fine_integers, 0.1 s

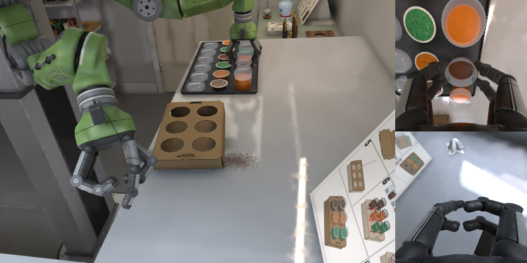R 411 -528 181, 35 -61 -71, -87 -50 0, 0, tips 0 0 147, 18 11 108, -18 11 108, -18 -11 108. L 545 269 64, 0 0 -100, 100 1 0, 46, tips 18 31 146, 18 -31 146, -18 -31 146, -18 31 146. Base. Camera 618 -856 545, -20 80 -56, 98 17 -9
41073,-52786,18079,22489,-12980,9304,0,43,-5,14655,1842,1116,10841,-1842,1116,10817,-1842,-1127,10826,54528,26942,6428,22058,22344,13,4554,1843,3076,14618,1842,-3077,14641,-1842,-3086,14610,-1842,3077,14629,0,0,0

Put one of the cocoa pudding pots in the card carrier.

41045,-52798,18084,22492,-12985,9306,0,49,-9,14658,1842,1143,10863,-1842,1126,10841,-1842,-1136,10820,54526,26944,6462,22055,22340,15,2849,1842,1550,14195,1842,-820,13963,-1842,-826,13932,-1842,814,13949,-1,-1,-1
